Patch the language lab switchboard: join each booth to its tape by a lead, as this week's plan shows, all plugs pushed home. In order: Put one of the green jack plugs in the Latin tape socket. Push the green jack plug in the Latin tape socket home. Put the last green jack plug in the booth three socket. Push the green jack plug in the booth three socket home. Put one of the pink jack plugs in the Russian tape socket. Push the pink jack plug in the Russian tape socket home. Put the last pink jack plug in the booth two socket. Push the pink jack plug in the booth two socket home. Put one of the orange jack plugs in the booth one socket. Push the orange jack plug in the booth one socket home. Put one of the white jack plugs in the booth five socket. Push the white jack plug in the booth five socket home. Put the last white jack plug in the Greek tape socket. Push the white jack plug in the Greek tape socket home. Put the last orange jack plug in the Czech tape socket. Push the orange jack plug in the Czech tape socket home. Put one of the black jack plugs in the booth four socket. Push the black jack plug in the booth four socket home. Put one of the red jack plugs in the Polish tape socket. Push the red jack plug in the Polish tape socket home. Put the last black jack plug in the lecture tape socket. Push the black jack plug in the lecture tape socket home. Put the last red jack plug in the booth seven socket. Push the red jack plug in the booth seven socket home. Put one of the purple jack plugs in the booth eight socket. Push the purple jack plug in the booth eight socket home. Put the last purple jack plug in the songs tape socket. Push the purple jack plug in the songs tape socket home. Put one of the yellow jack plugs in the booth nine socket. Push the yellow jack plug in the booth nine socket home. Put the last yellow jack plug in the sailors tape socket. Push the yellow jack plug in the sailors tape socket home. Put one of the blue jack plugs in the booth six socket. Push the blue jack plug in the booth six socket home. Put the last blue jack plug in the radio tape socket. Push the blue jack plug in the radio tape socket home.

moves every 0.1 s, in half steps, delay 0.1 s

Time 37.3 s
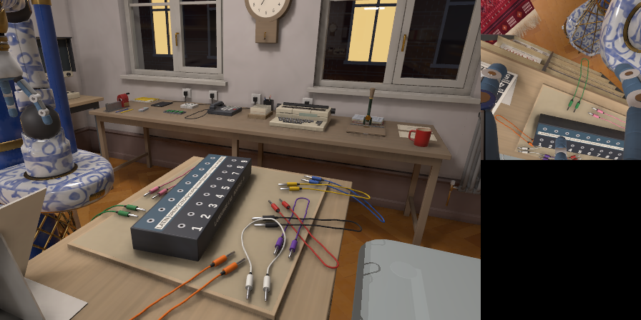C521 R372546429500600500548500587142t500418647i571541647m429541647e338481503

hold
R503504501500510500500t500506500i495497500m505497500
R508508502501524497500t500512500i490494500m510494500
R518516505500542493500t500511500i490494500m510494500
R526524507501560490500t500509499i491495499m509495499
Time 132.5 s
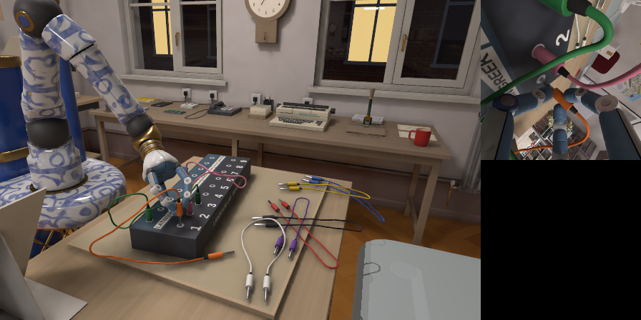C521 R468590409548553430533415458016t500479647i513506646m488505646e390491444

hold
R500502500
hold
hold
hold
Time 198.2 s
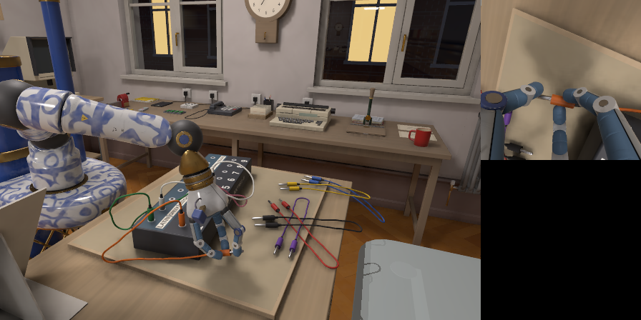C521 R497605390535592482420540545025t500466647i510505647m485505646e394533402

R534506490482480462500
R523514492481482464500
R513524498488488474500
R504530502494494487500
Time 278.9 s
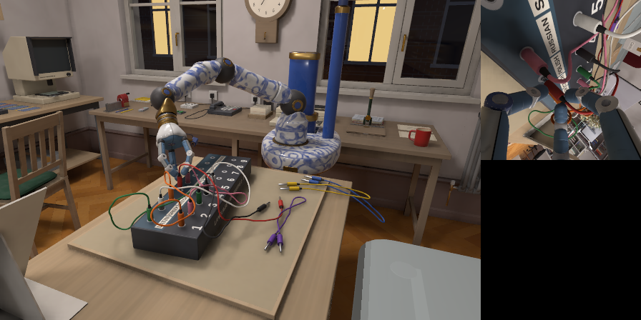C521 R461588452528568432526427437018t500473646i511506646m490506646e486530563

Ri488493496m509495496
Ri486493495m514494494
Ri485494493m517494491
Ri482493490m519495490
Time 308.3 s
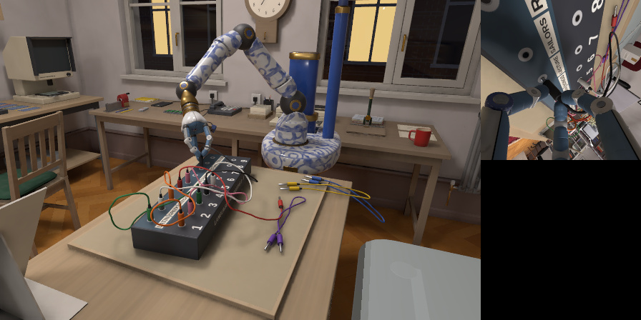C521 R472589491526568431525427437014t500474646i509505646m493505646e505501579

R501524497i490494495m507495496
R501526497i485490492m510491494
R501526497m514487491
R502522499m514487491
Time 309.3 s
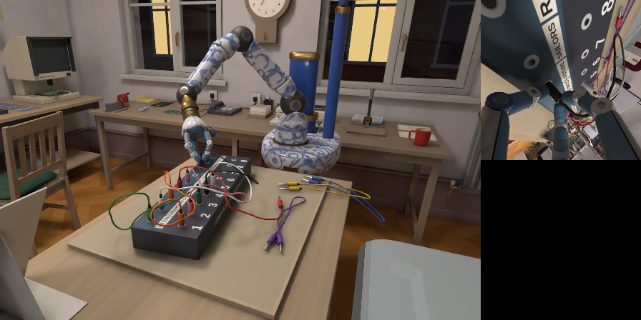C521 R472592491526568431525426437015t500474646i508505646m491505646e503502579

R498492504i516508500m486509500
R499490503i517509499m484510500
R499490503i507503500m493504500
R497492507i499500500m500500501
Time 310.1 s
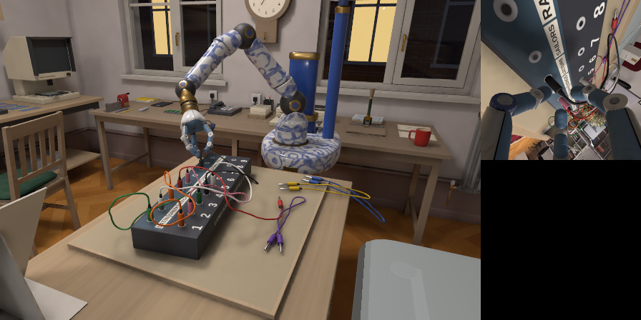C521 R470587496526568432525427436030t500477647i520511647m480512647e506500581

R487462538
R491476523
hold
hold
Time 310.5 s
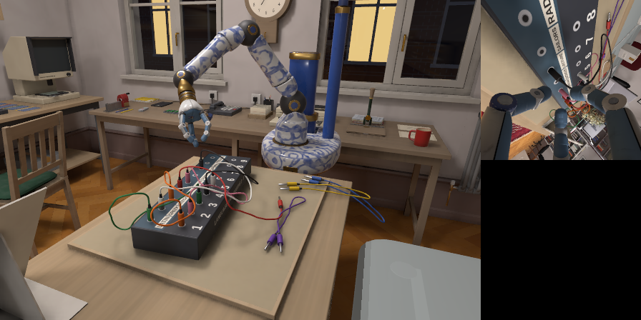C521 R468580502526568432525427436029t500477647i519511647m480511647e510497584

hold
R512484492507500503500t500502500i499499500m502499500
R524468482516500506500t500504499i495497498m505497498
R544452468529500512500t500502500i499499500m501499500
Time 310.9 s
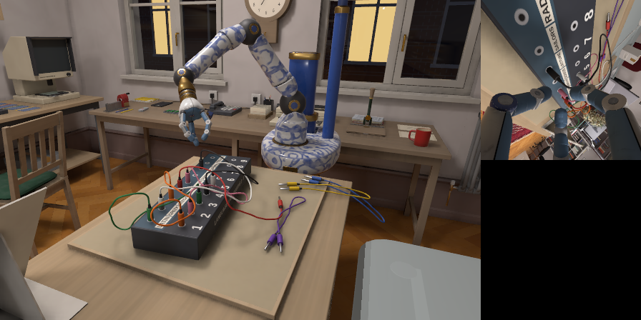C521 R470577500525572436526431432026t500479646i518510646m482511647e514494582

R558444457539500515500
R573456444543498517500
R582476436547498519500
R592494429549500520500
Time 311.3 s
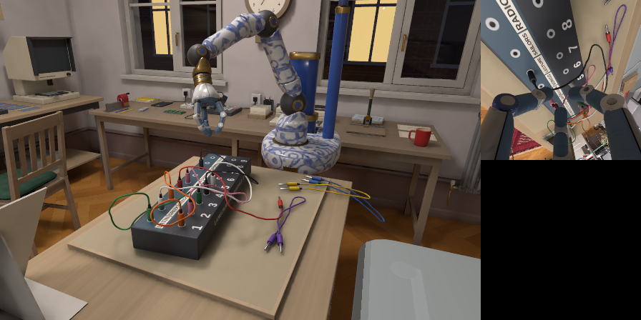C521 R483570492516589458533455417025t500480646i518510647m482510647e526489574

R597508426549500520500
R600514424549500520500
R599516422549500520500
R600518424549500520500
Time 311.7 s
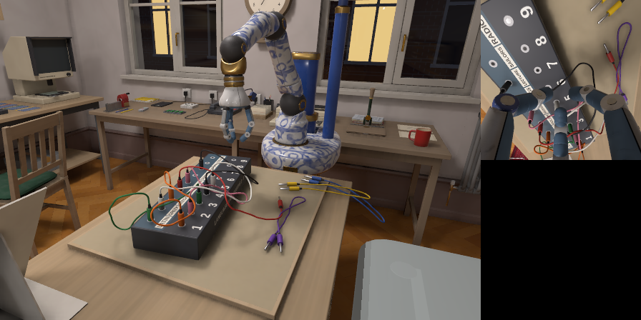C521 R503571477502600494537494407025t500480646i518510647m482510647e532491557

R597522426548500518500
R590532433543500517500
R576544445536500514500
R556562461527498511500
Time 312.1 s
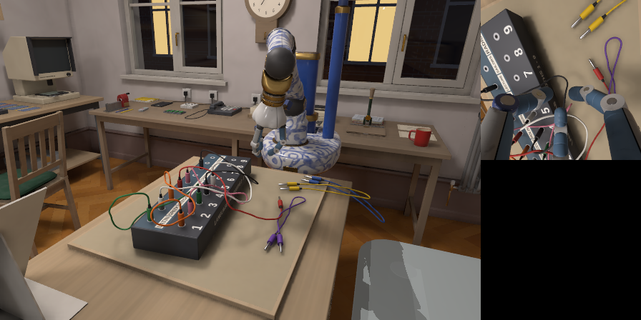C521 R522577462488595527536530411025t500480646i518510647m482510647e537507529

R539578472520498508500
R530586480515500504500
R525588483512500504500
R519582485509500503500
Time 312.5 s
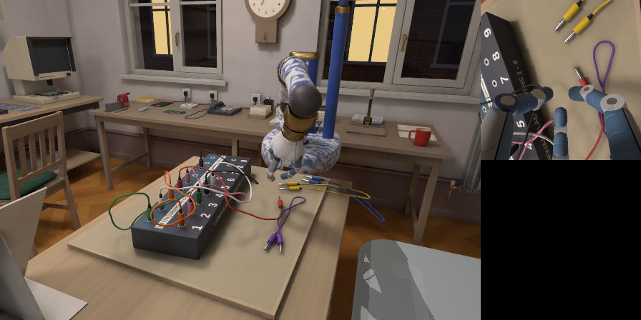C521 R531593457483589541534545417025t500480646i518510647m482510647e544526513

R516570487509500503500
R510550493
R505532497
R502514499
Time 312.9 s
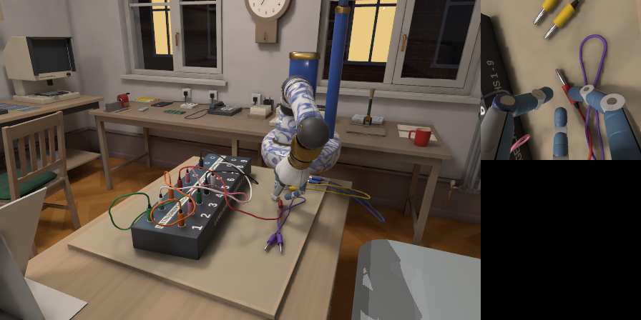C521 R534607455481587546533550420025t500480646i518510647m482510647e547540506

hold
hold
R498498501
R498500501
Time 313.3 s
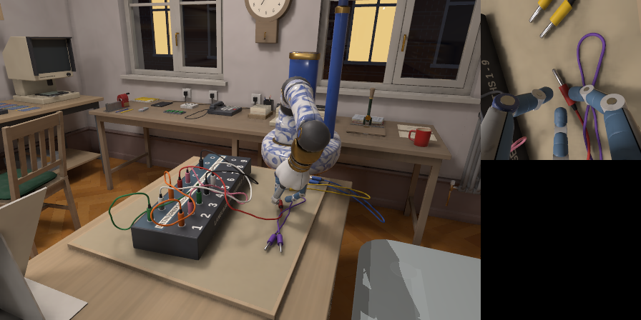C521 R534608455481587546533550420025t500480646i518510647m482510647e548541506

R498506504
R496514505
R497518502500498500500
R498518501
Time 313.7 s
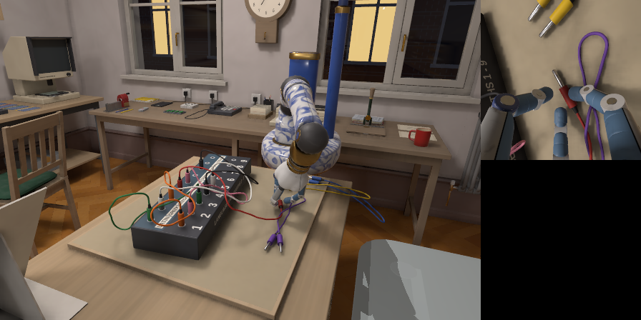C521 R533610455481587546533550420025t500480646i518510647m482510647e547540506

R501514502
R500510500
hold
R500506500
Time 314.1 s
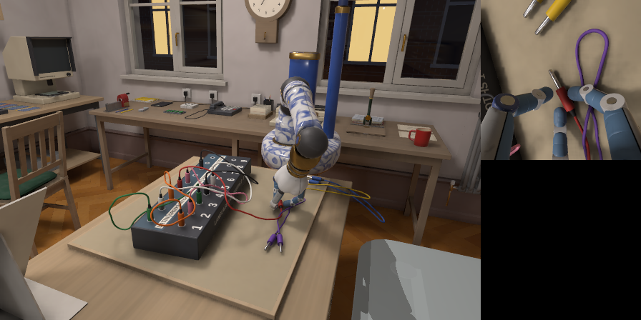C521 R533612455481587546533550420024t500480646i518508646m482508646e547541506

Ri500502501m500502501
Ri500503501m500503501
Ri490496500m509497500
Ri484493494m516493494
Ri486494494m514494494
Ri491498496m509499497
Ri492501497m508501498
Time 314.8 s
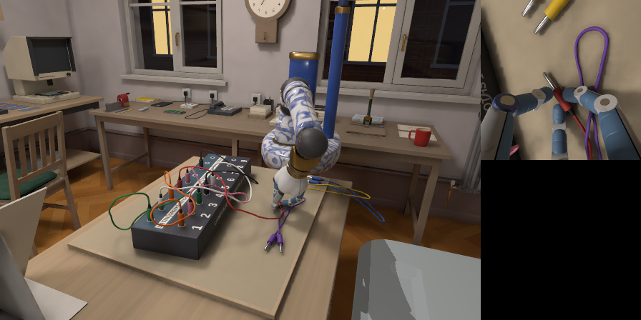C521 R533613455481587546533550420015t500480646i513503645m487504645e547541506

hold
Rm507501498
hold
hold
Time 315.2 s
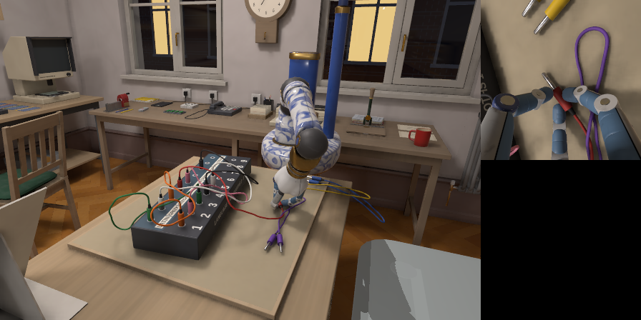C521 R533613455481587546533550420016t500480646i513504646m487505646e547541506

hold
R500494500
R500482500
R497466502
R496452505496500498500
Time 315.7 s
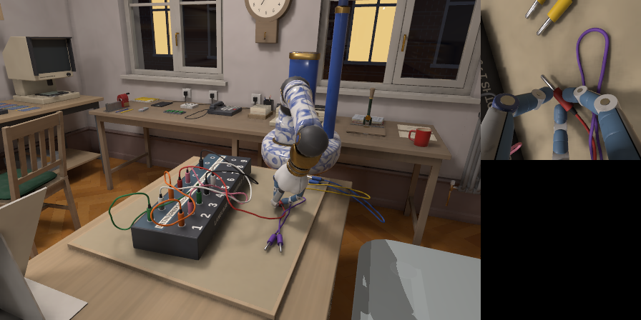C521 R533609455481587546534550420016t500480646i513504646m487507646e547539507

R491434508489500495500
R486420512484500494500
R481414515483500492500e471416550
R481410515480500492500e472420555
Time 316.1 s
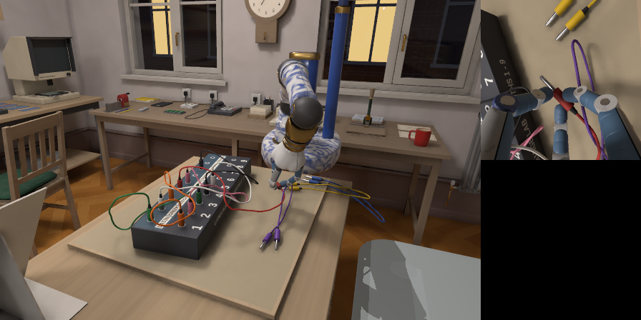C521 R531595457484591538535541416016t500480646i513504646m487508647e544527512

R479408516480500492500e477424559
R479410519479500490500
R473418520472500487500
R464426529461498485500
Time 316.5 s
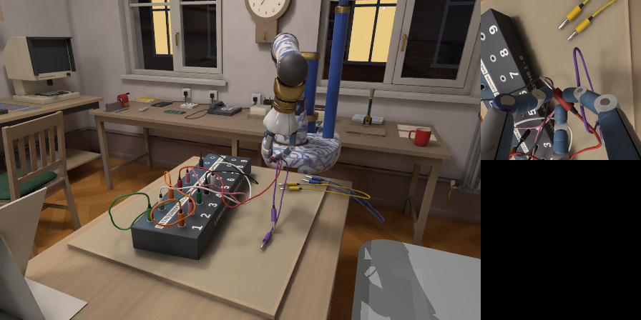C521 R527576460490597522538524411016t500480646i513504646m487508647e539510525

R452438539448498479500
R443452548437498474500
R434464553432496471500
R429474556430496470500
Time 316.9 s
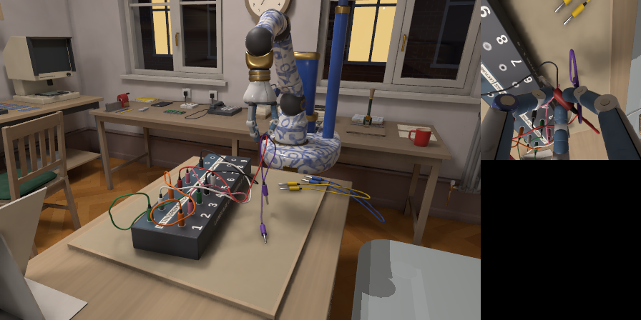C521 R515564469509596475540474412016t500480646i513504646m487508647e535488560

R422486559432498473500
R418496561436500476500
R419506559440500478500
R424514555445498479500
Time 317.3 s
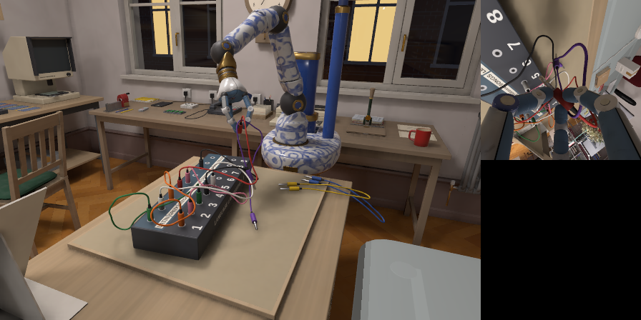C521 R499562481525571434531430436016t500480646i513504646m487508647e534485577

R441530542456498484500
R463548527469500489500
R486566512481500493500
R500576500491500497500
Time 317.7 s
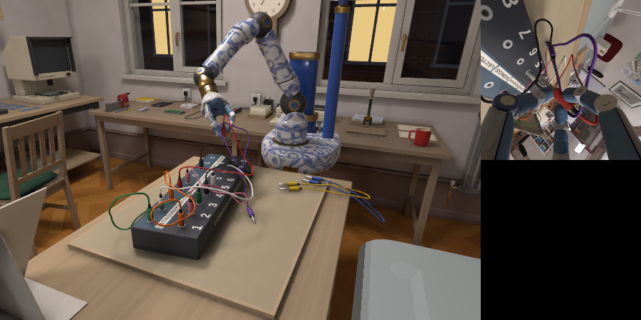C521 R490569487531551419525414455016t500480646i513504646m487508647e522490582

R504574495496500498500
R505564497497500499500
R503542501
R503522501
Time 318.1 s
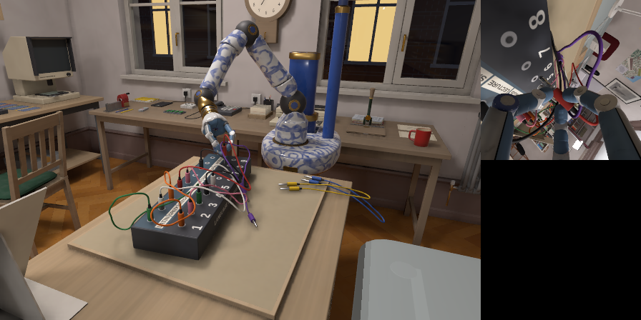C521 R491584486532546417523412459016t500480646i513504645m487508647e508498583

R502510499
hold
hold
hold
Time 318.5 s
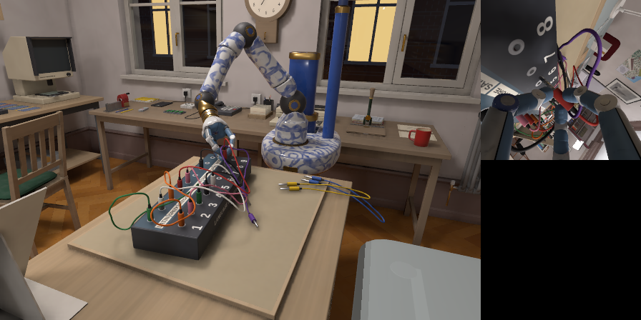C521 R491586486531547417524412459016t500480646i513504645m487508647e507499583

hold
hold
R499504503497500502500
R499510506495500503500
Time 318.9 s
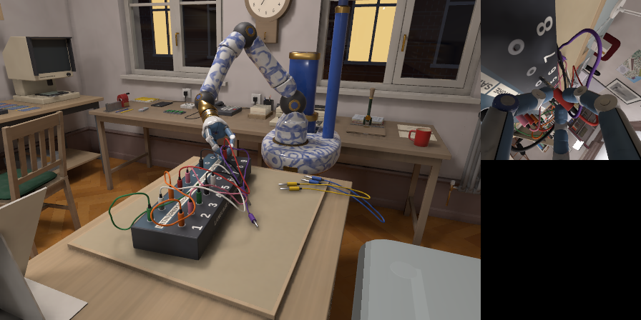C521 R491586486531547417524412459016t500480646i513504645m487508647e507499583

R499514506494500502500
R499512503494500502500
R498510501
R498508501
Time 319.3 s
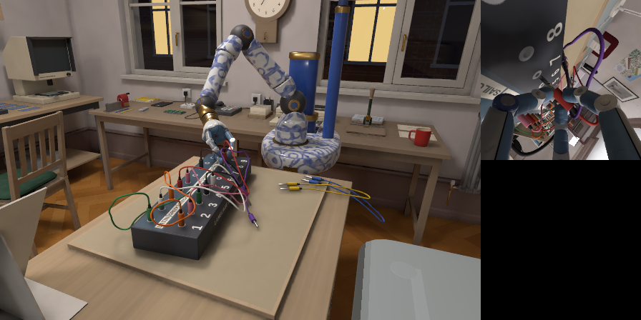C521 R491588487531544415525411463016t500480646i513504645m487508647e504501585

R500508500
R500506500
R500506500
R500506500
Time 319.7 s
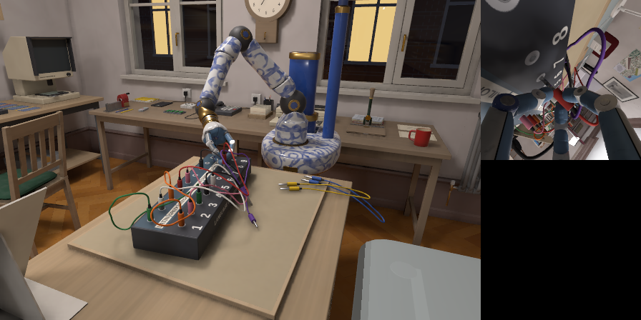C521 R490590487530544415525411463016t500480646i513504645m487508647e503502585

hold
hold
hold
R500502500505500504500
R500506500510500508500
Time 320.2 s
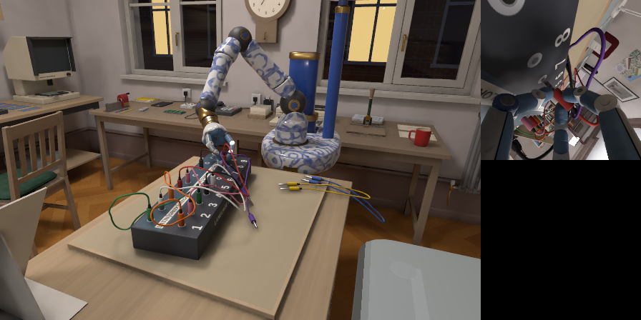C521 R490591487530544415525411463016t500480646i513504645m487508647e502503585

R503508501513502508500
R501508502517502508500
R500510500516502506500
R499510498513502506500
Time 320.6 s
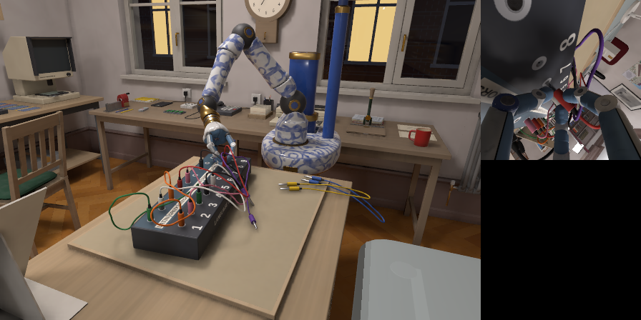C521 R491592487527553420530416455017t500480646i512505646m487509647e506499582

hold
hold
hold
hold
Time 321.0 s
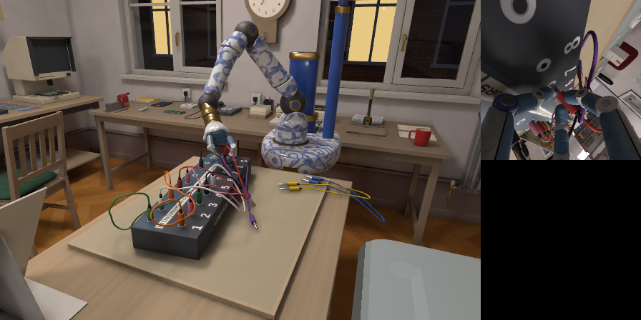C521 R490594487525558423531420450016t500480646i511507645m488508646e509498580

R500496500
R502492499
R502494499
hold
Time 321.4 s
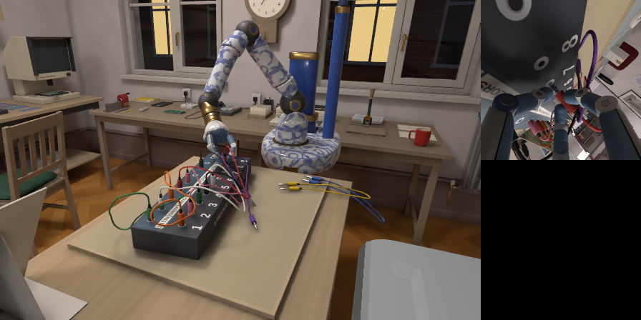C521 R491593487525558423532420449015t500480646i511506645m488507646e509497580

hold
hold
Rt500494500i509505499m490506500
Rm491505498
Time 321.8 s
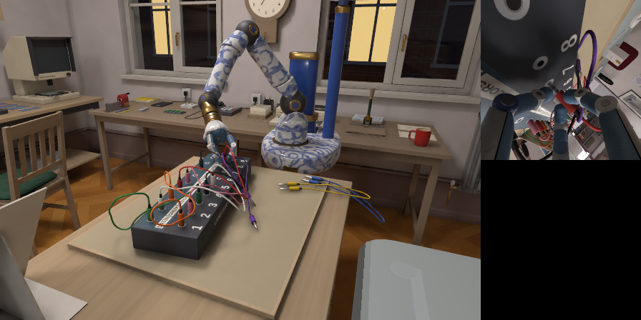C521 R491593487525558423531420449017t500479647i512506645m487507646e509497580

Ri509505498
Rt500498500i508505501m495502500
Ri503502502m499501502
Ri501501503m501500502
